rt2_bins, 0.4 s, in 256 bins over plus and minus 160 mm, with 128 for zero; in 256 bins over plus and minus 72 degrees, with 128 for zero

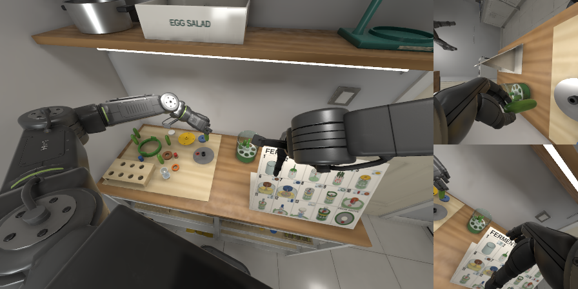R 402 -29 1217, 0 0 -100, 100 0 0, 81, tips 13 -10 103, 18 89 104, 3 90 105, -11 90 102, -24 88 86. L 541 275 1082, 59 -8 -80, 21 98 6, 15, tips 13 -25 104, 19 -54 105, 5 -51 105, -9 -35 50, -18 -34 45. Base. Head 24 49. Camera 125 34 1539, 59 26 -76, 41 -91 0

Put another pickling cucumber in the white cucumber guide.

0 128 128 128 128 128 128 0 128 128 128 128 128 128 128 128 128 128 128 128 128 128 128 171 67 145 127 129 127 254 128 128 128 128 128 128 128 128 128 128 128 128 128 128 128 128 128 128 128 128
